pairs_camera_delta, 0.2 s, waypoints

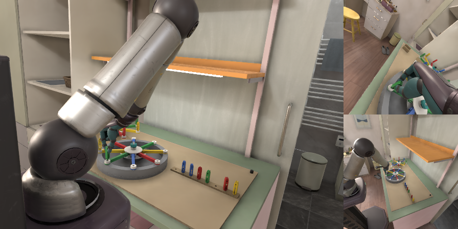R -249 132 857, -13 95 28, -80 -27 54, 0, tips 15 37 124, 16 58 125, 6 45 63, -10 43 56, -22 42 50. Base. Camera 483, 8 -96 -26

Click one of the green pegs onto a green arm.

position x=+0 y=+9 z=+2 thumb thumb_x=+2 thumb_y=+17 thumb_z=-6 index index_x=+3 index_y=-16 index_z=-6 middle middle_x=+0 middle_y=+0 middle_z=+0 ring ring_x=+0 ring_y=+0 ring_z=+0 little little_x=+0 little_y=+0 little_z=+0 | base forward=+0 left=+0 turn_left=+0.0
